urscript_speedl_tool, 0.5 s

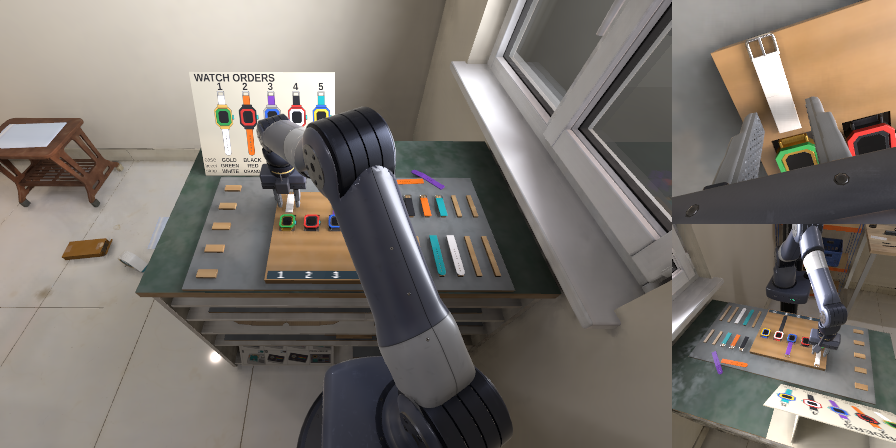R -131 611 555, 0 100 -1, 100 0 -1, 38. Base. Head 0 52. Camera 1522, 0 79 62, 100 0 0

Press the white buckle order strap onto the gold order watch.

speedl(in_tool([0.001, 0.000, -0.047, 0.00, 0.00, 0.00]), a=5)
rq_move(167)
set_base([0.000, 0.000, 0.000])
set_head([0.00, 0.00])
